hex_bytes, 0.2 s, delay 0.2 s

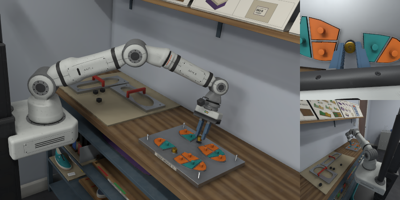R 278 707 1251, -23 94 -25, -75 0 66, 20. Base. Camera 763, 4 41 91, 100 -9 0

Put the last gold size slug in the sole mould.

7EC80483B800800800FFB800800800
